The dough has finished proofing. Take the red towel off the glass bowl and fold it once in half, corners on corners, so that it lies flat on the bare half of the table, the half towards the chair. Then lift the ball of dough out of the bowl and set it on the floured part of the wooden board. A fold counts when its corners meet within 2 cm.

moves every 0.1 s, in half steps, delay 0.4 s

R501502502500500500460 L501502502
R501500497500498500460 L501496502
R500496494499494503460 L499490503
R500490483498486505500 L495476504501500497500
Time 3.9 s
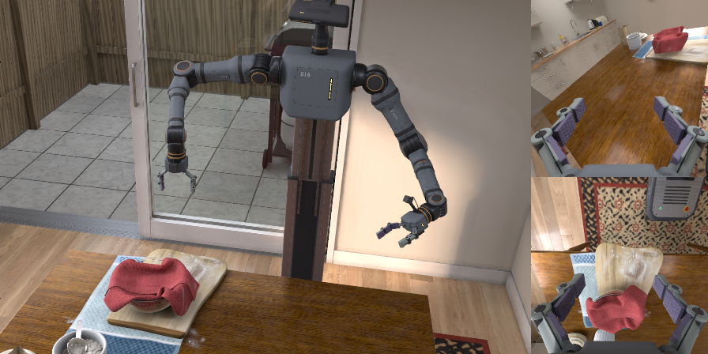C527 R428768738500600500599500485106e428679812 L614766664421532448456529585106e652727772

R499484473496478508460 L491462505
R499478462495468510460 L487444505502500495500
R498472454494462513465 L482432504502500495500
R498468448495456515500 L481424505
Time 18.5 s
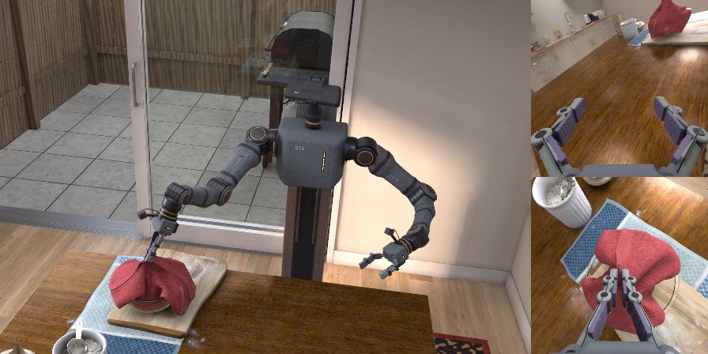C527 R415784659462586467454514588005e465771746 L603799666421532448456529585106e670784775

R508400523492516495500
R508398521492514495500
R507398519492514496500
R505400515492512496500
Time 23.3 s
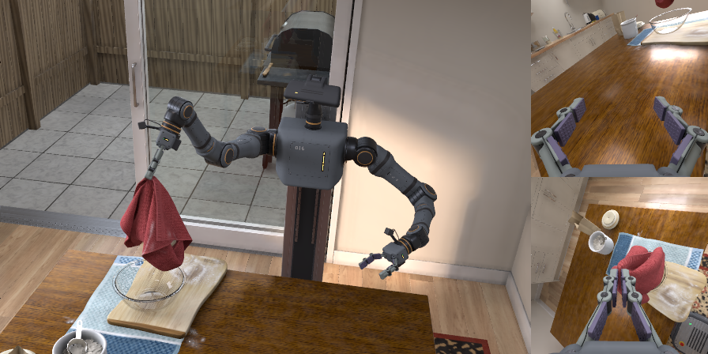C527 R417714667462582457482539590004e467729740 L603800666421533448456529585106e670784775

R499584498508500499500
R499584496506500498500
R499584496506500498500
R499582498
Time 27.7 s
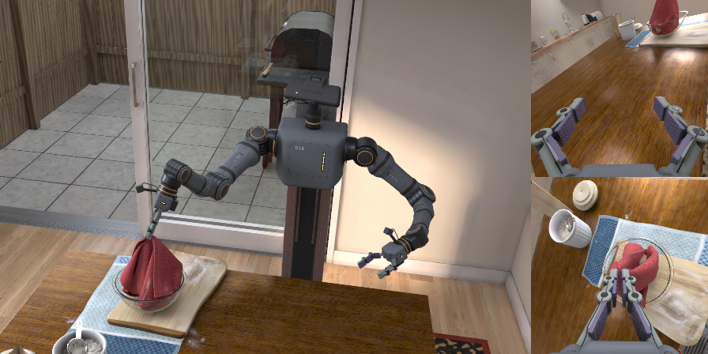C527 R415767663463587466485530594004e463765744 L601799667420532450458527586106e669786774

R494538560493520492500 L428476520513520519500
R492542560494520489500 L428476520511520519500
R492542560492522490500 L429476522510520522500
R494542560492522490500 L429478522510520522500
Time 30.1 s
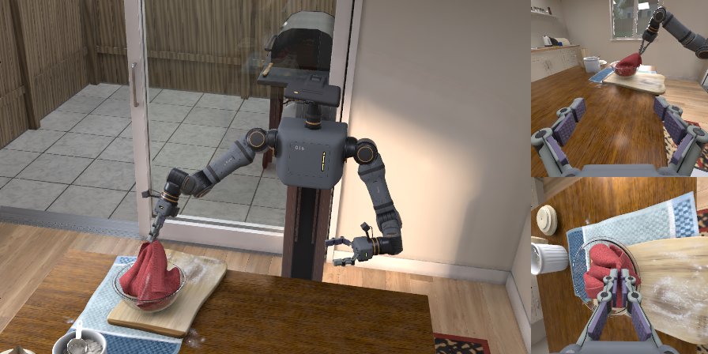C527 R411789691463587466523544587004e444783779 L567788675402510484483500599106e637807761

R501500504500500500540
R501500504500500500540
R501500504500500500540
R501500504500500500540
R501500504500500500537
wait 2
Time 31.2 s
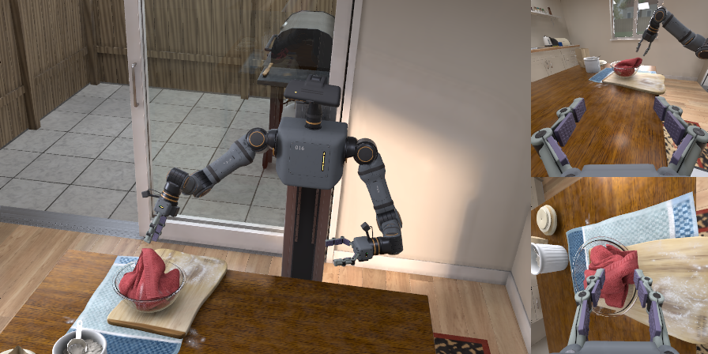C527 R411789691463587466523543587053e444782779 L568788675402510484483500599106e637807761

R503476497499496503500
R505464492497494503500
R507454485497492503500
R511448471496490506500
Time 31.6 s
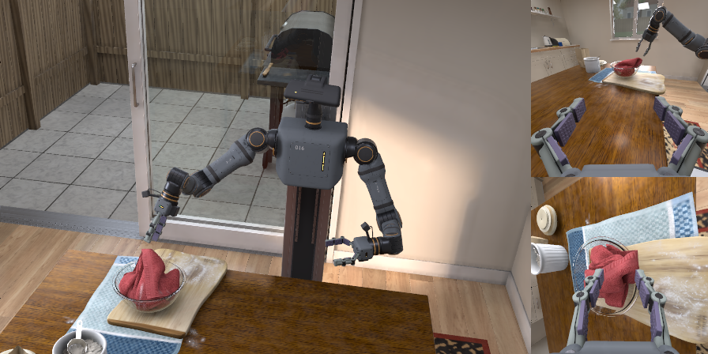C527 R412789691463587466523543587053e444782779 L568788675402510484483500599106e637807761

R514442457495486508500
R516442445495484508500
R515444441497484510500
R515452448497486510500
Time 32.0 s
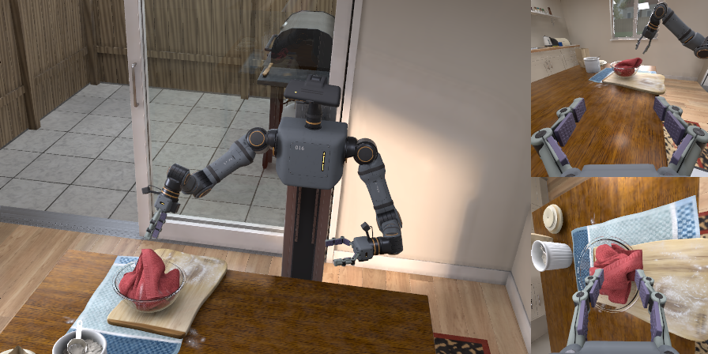C527 R412784689463586464520545587053e444781777 L567788675402510484483500599106e637807761

R513464459496488508500
R509478473498492505500
hold
hold
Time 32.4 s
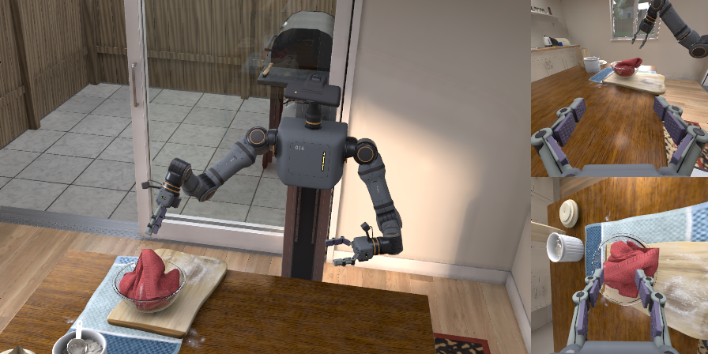C527 R414775681463583460511547587053e449780766 L568788675402510483483500599106e637807761

hold
hold
hold
R501500504
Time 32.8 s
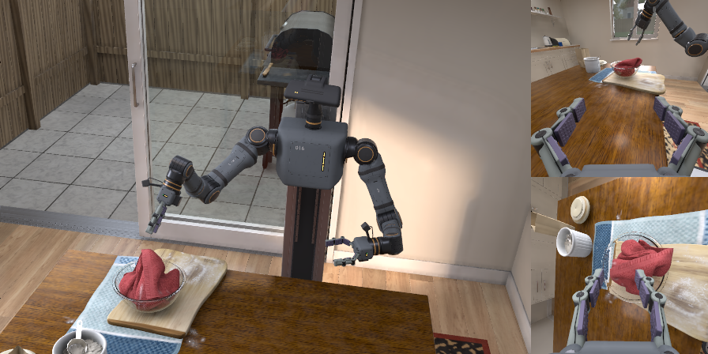C527 R415770675462582457505548587053e453778760 L568788675402510484483500599106e637807761

hold
R500504506498502501506
R500510513496504501500
R499522526494510502500
R498534541490516502500
R495548557484524504500
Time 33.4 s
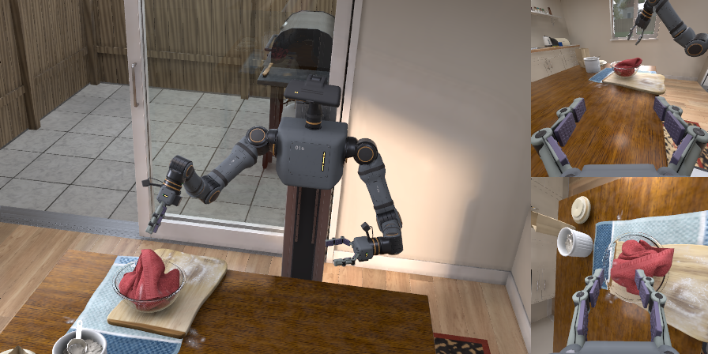C527 R415770675462582457504548587053e453778759 L568788675402510484483500599106e637807761

R496558570480526503500
R495568574477526506500
R496572570474522510500
R494574560473516514500
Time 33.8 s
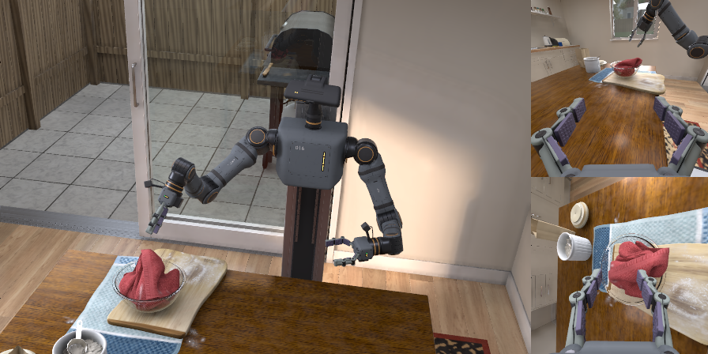C527 R415773679458579456509552585059e451780764 L568788675402510484484500599106e637807761

R494576549475508518500
R494574536477504519500
R493570526479500518500
R490560514482498515500
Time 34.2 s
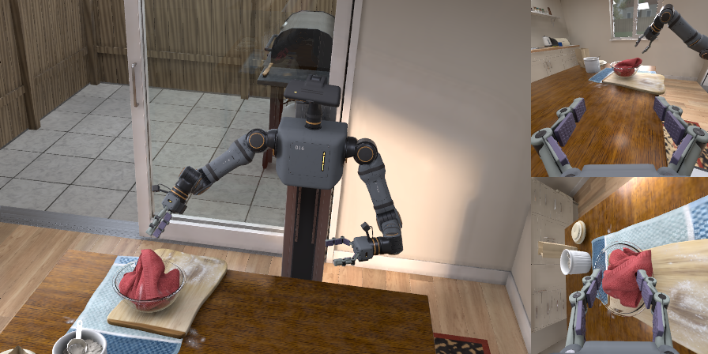C527 R414784690448571452518564575059e442784786 L568788675402510484484500599106e637807761

R487548505
R483536495493498505500
R479528489
R479522484
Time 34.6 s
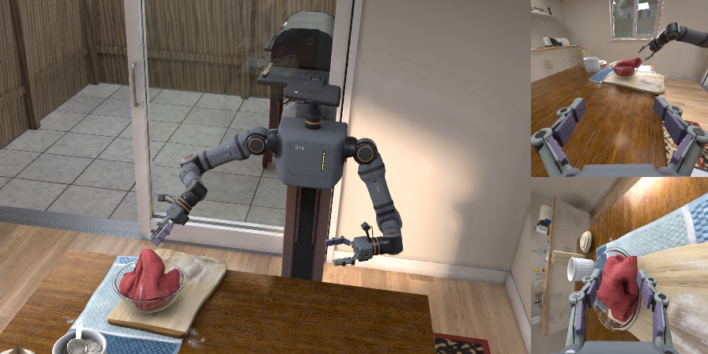C527 R412795696439557445512575565059e435775806 L568788675402510484484500599106e637807761

R479520484
R484516487
R490510489
R493508494
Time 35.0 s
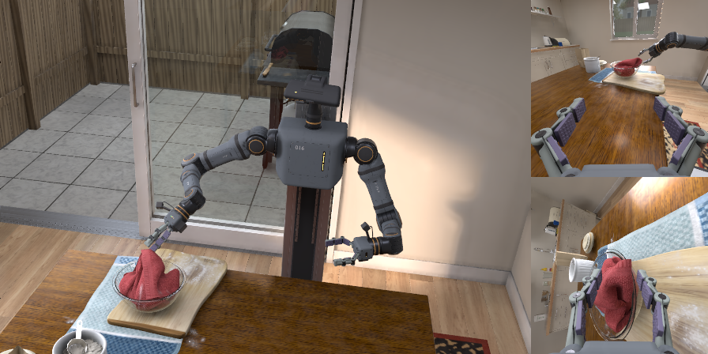C527 R409801695438553443510578562059e436777809 L567788675402510484483500599106e637807761

hold
hold
hold
hold
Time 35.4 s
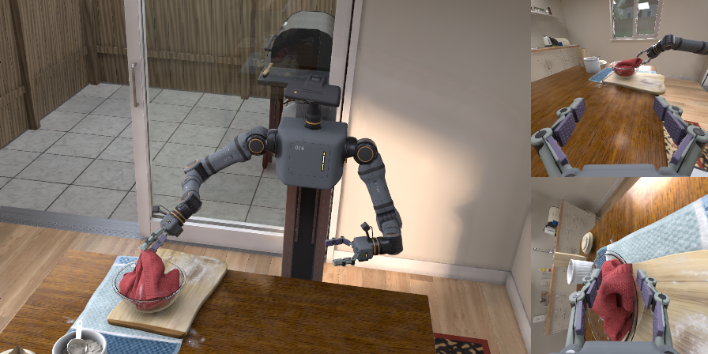C527 R406804692438553443510578562059e439783806 L567788675402510484483500599106e637807761

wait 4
R501500502498500501460
R501500502498500501460
R501500502500500500460
hold
R503500501500500500460
R503500501500500500490
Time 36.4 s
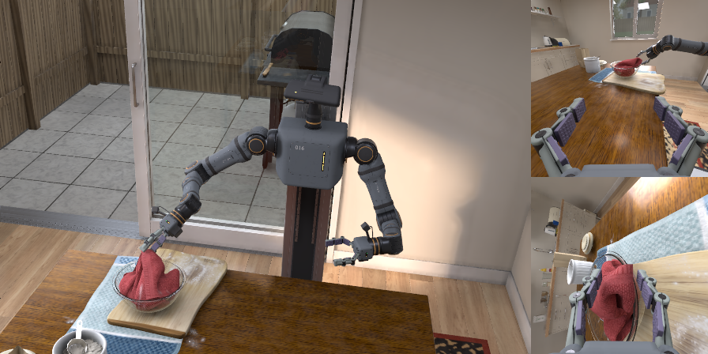C527 R406804692438553442509578562059e440784806 L568788675402510484483500599106e637807761

R501500502501500502490
R501500502501500502490
R501500502500500500490
R501500502498500501490
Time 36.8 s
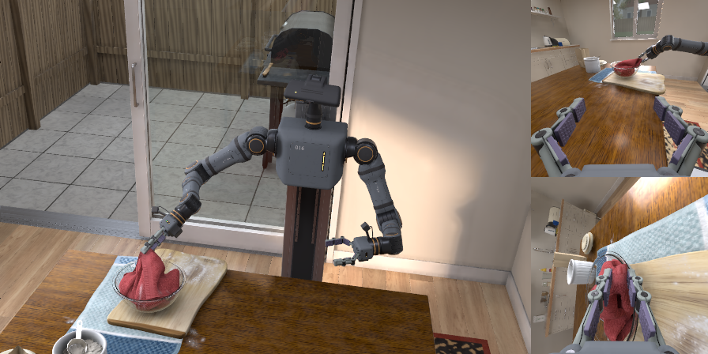C527 R406804692438553442509578562020e440784806 L568788675402510484483500599106e637807761

R501500502498500501491
R501502502500500500492
R503500501500500500492
R503500501500500500494
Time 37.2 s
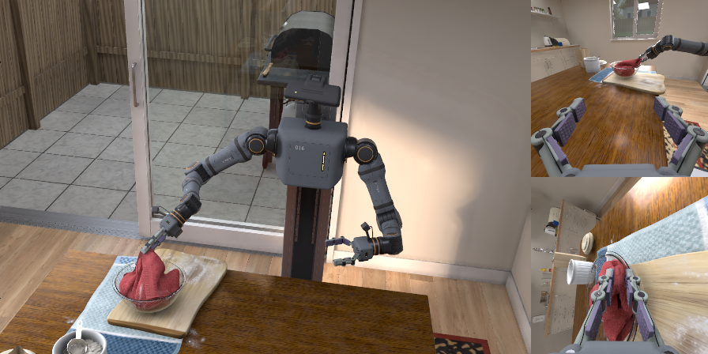C527 R406804692438553443509578562016e440784806 L568788675402510484483500599106e637807761

hold
hold
hold
hold
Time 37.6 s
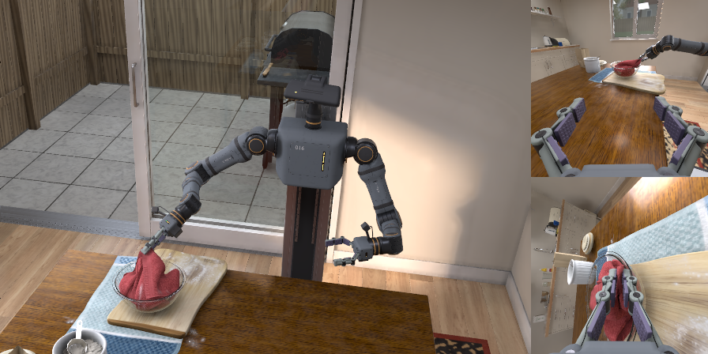C527 R406804692438553442509578562006e440784806 L568788675402510484483500599106e637807761

R501502504500500500490
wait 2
R501500502
R503496501
R502490499
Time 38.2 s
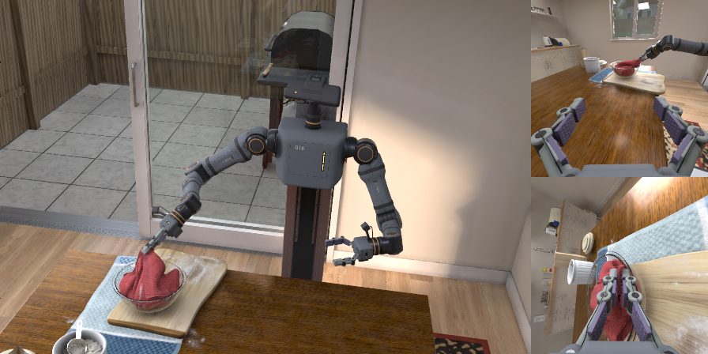C527 R406804692438553442509578562005e440784806 L568788675402510484483500599106e637807761

R503482497501498497500
R504470494502496495500
R507456491504494494500
R510442486504492494500
R511432479506490493500
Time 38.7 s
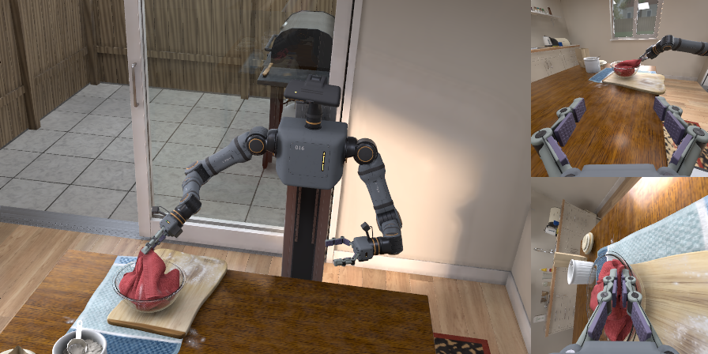C527 R406804692438553442509578562004e440784806 L568788675402510484483500599106e637807761

R514424474507488495500
R517418466508486497500
R519416463509486501500
R520412461510486503500
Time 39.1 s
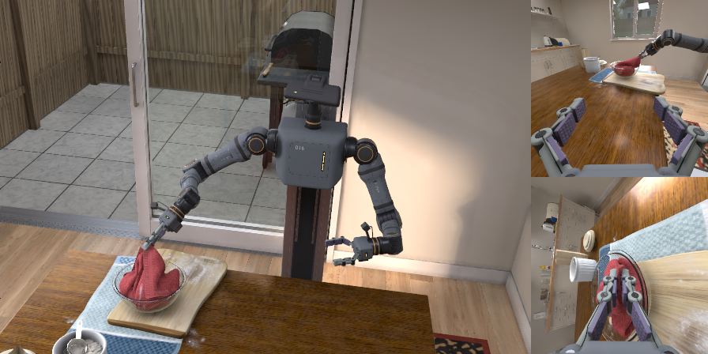C527 R407798690441556442510577564004e438781804 L567788675402510484483500599106e637807761

R520414461508486505500
R520414463508488505500
R517418466507488506500
R516418469507490506500
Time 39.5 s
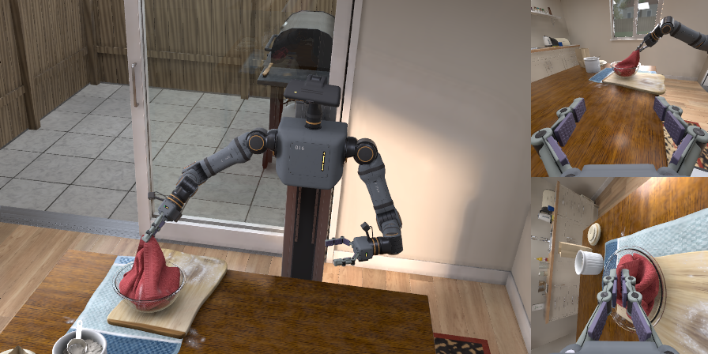C527 R409785685447560440507574567004e438781795 L567788675402510484483500599106e637807761

R513418472507490506500
R514420474507490506500
R513428476505492507500
R512440481505494507500
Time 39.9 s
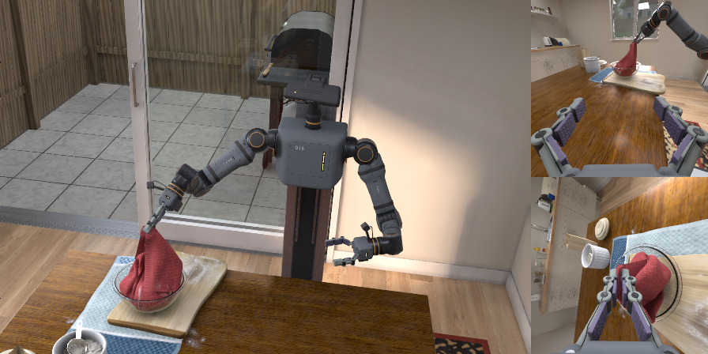C527 R412771678450562440500570572004e444783780 L567788675402510483483500599106e637807761

R510456488502496506500
R506470493
R504484499
hold
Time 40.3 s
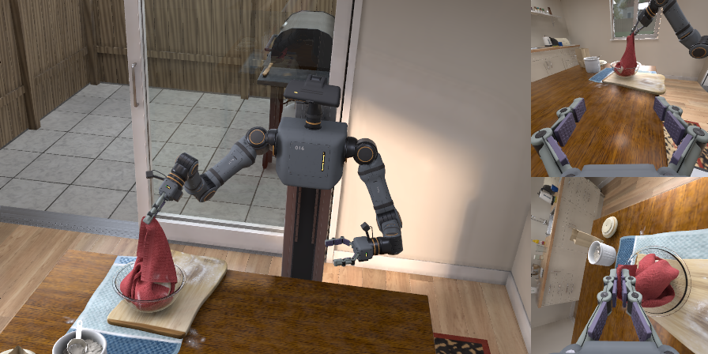C527 R413759673451563439494567574004e449780767 L567788675402510483483500599106e637807761

hold
hold
R501498504500498500500
hold
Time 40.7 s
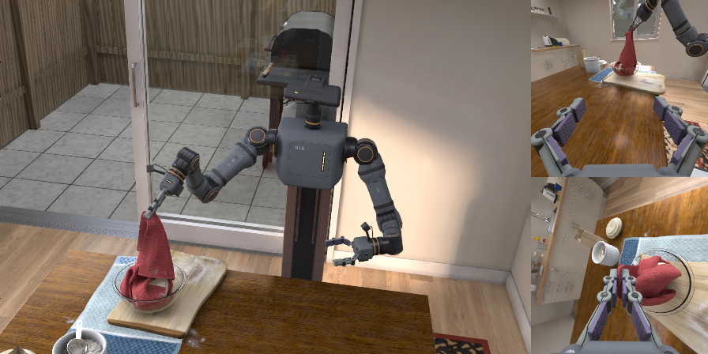C527 R414753671450562439491566575004e452778761 L567788675402510484483500599106e637807761

hold
hold
hold
hold
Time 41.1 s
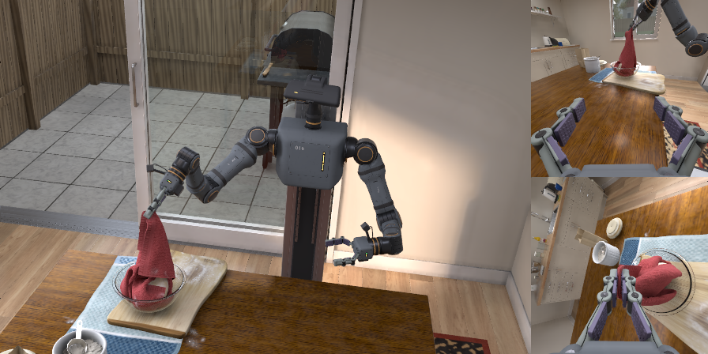C527 R414753671451562439491566575004e452778761 L567788675402510484483500599106e637807761

hold
hold
hold
hold
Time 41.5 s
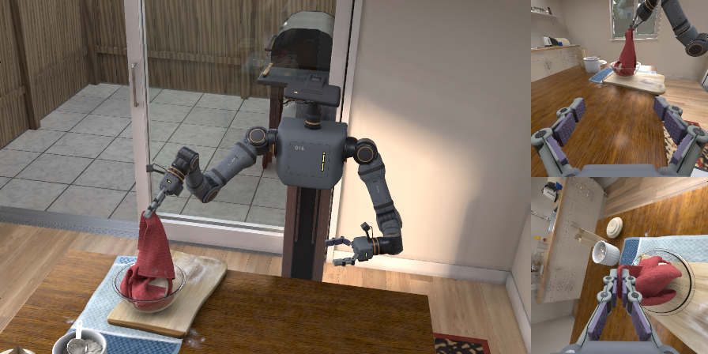C527 R414753671451562439491566575004e452777761 L567788675402510484483500599106e637807761

hold
hold
hold
R504494505 L503498501
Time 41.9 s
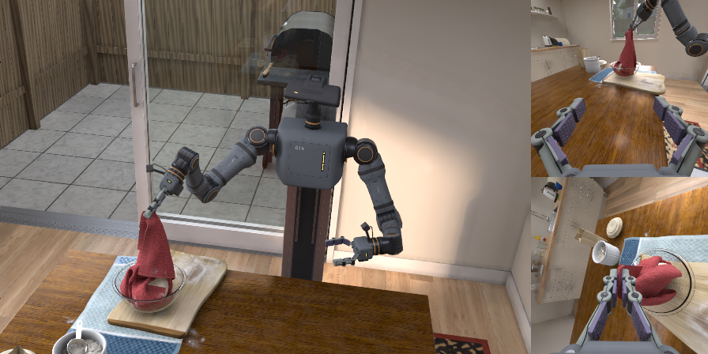C527 R414753671451562439491566575004e452777761 L567788675402510484483500599106e637807761

R503488503e507484489 L503492501e498488494
R503478503e505474490 L503482501e498478494
R503468503e505462490 L503470503e498466494
R504458505e505454492 L501460504e498456494
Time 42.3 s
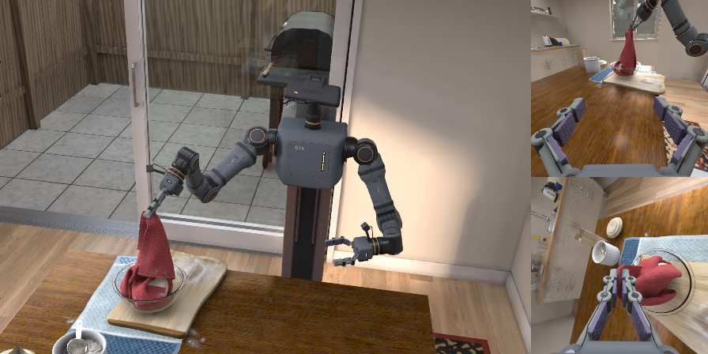C527 R414753671451562439491566575004e452777761 L567788675402510484483500599106e637807761

R502448506e505444490 L501450504e498448494
R502438506e506438487 L501442504e499444492
R502432506e506434483 L503436503e501442491
R504436505e507436485 L503438503e501444491
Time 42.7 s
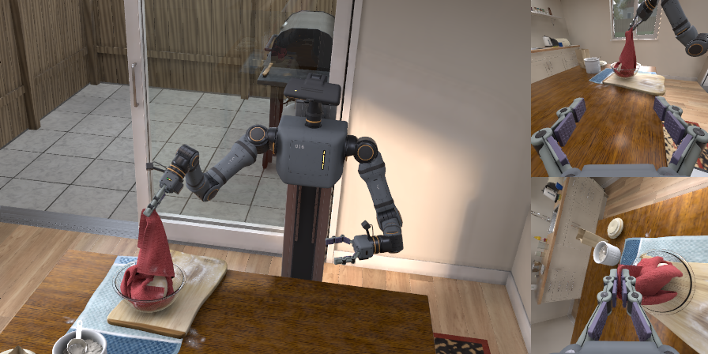C527 R414750671451562439491566575004e452775761 L567785675402510484483500599106e637804761

R504440505e506440487 L503442503e499444492
R503448503e505442492 L503450501e498446494
R501450502e505442492 L503450501e496444495
R501448502e505440492 L501448502e496444495
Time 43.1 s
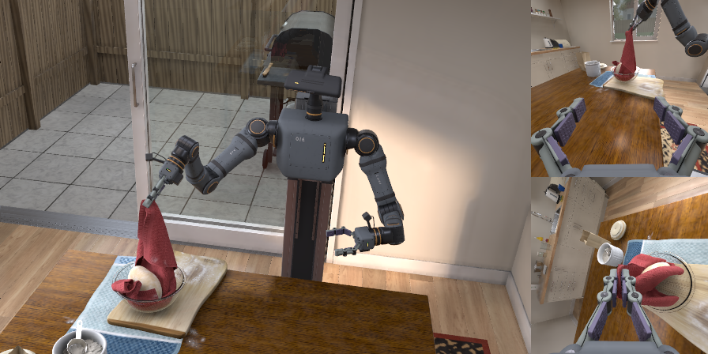C527 R414740671451562439491566575004e452764760 L567775675402510484483500599106e638793761

R501446502e505440492 L501446502e498442494
R501446504e504440492 L501446504e498442494
R502442506500500500500e505438492 L503444503e498442494
R502444506e504440492 L503446503e498442494
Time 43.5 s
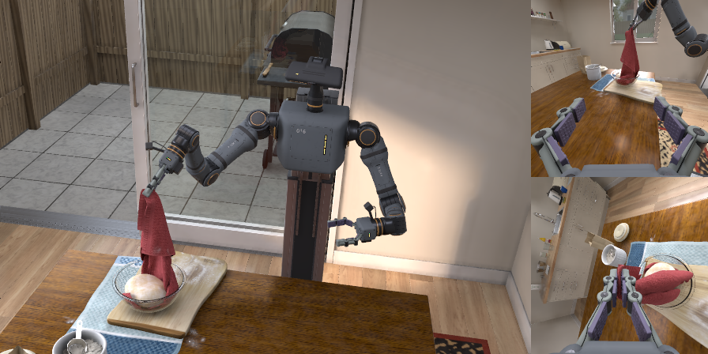C527 R414731671451562439491566575004e452755760 L568766675402510484483500599106e638785761

R502440506e505438490 L503444503e497442492
R503442503e505440490 L503446501e497444492
R503444503e505440490 L501448502e497444492
R503446503e505442492 L501450504e496444495
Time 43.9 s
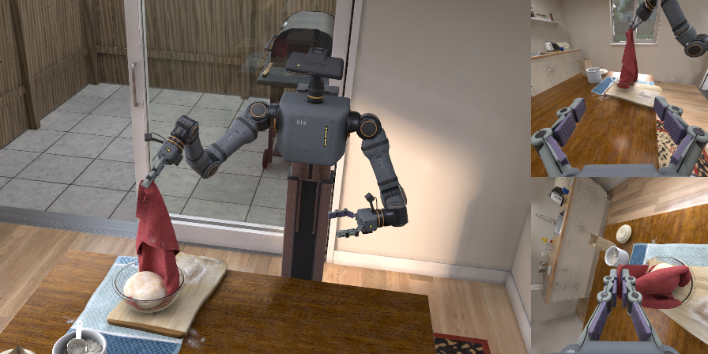C527 R414723671451562439491566575004e452748760 L567758675402510484484500599106e638778761

R502444506e504440492 L501446504e498444494
R502444506e504440492 L503448503e498444494
R502442506e505440490 L503446503e497444492
R504444505e505442490 L503448503e497444492
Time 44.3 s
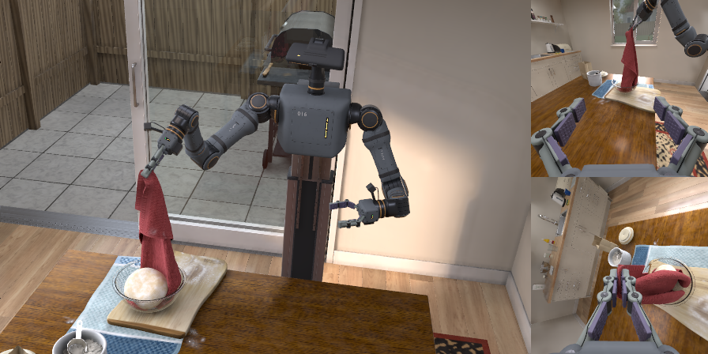C527 R414714671451563439491566575004e452739760 L567749675402510484483500599106e638769761

R503446503e505442492 L503450503e498446494
R503448503e505442492 L503450503e496446495
R503444503e505440490 L503448503e497444492
R504444505e505440492 L503446503e497444492
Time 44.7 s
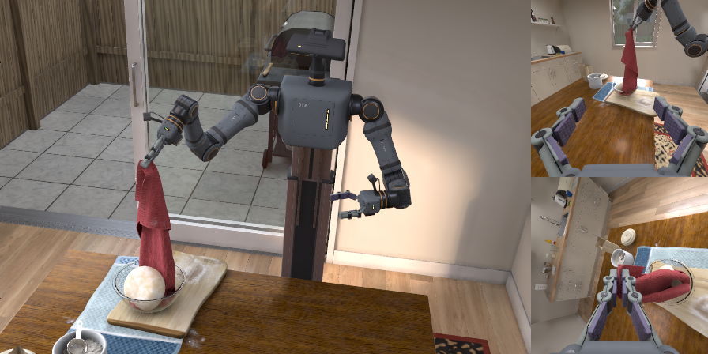C527 R414705671451562439491566575004e452731760 L567740675402510484483500599106e638760761

R504444505e505440492 L503446503e497444492
R502446506e505440492 L501446504e497444492
R501448504e505442492 L501448502e495444493
R501448504e504442492 L501448502e495444493
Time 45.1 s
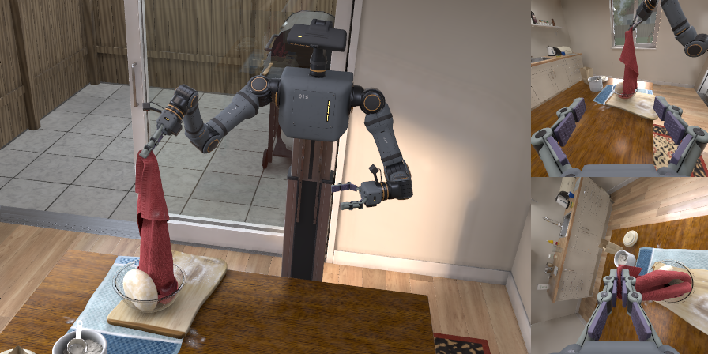C527 R414696671451562439491566575004e452722760 L567731675402510484483500599106e638752761

R501450502e504442494 L501450502e496444495
R501456504e503444497 L503454503e497444497
R501464504e504452499 L503464503e495450498
R501474504e503464497 L503474503e496464495
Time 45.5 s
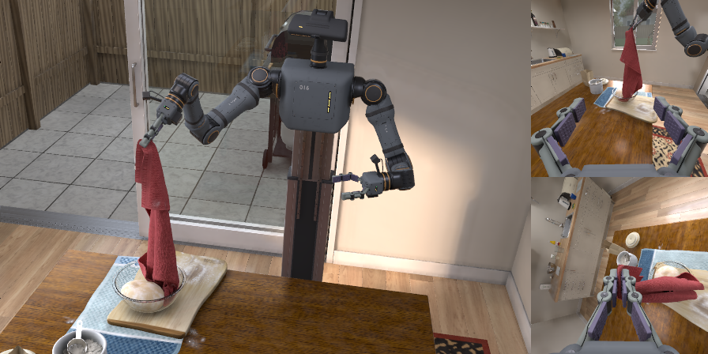C527 R414686671451562439491566575004e452711760 L568721675402510484484500599106e638740761

R501484504 Le496478495
L501494502
hold
R503498503
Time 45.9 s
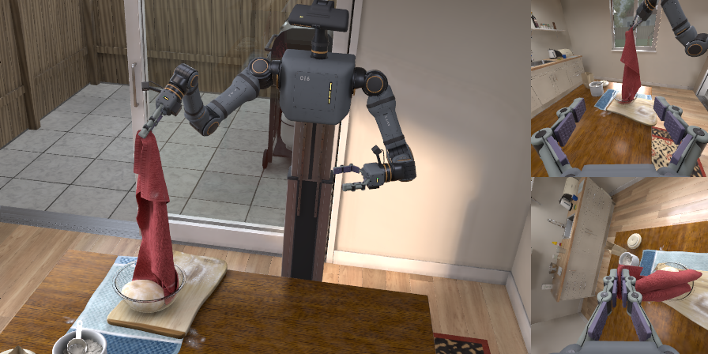C527 R414680671451562439491566575004e452705761 L568715675402510484483500599106e638734761

hold
hold
hold
hold
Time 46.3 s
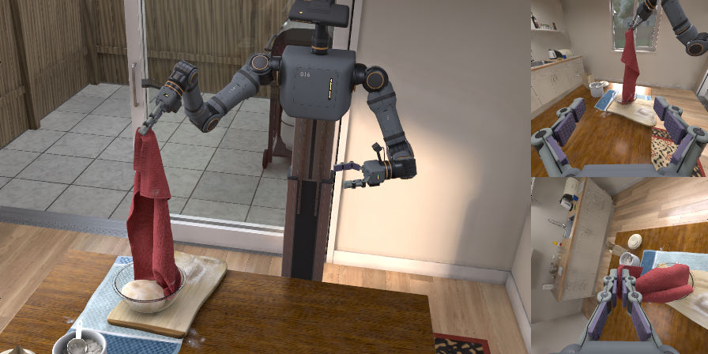C527 R414678671451562439491566575004e452702761 L568713675402510484483500599106e637731762

hold
hold
hold
hold
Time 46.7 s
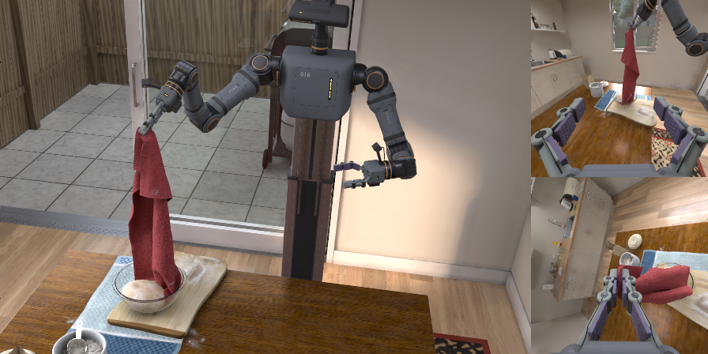C527 R414678671451562439491566575004e452702761 L568713675402510484483500599106e637731762

hold
hold
hold
hold
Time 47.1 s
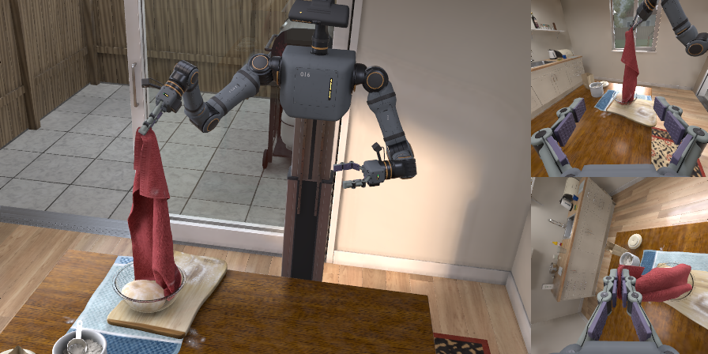C527 R414678671451562439491566575004e452702761 L567713675402510484483500599106e637731762

hold
hold
hold
hold
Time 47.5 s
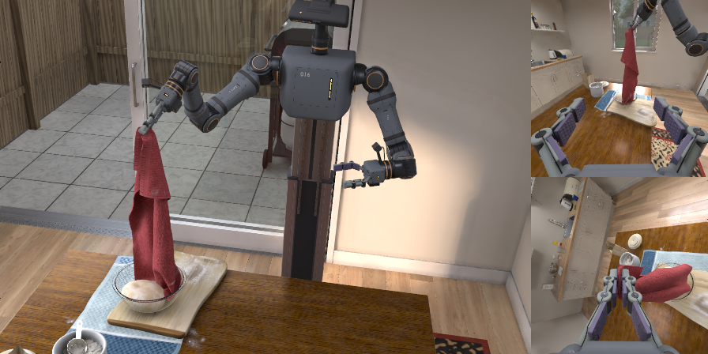C527 R414678671451562439491566575004e452702761 L567713675402510484483500599106e637731762

hold
hold
hold
hold
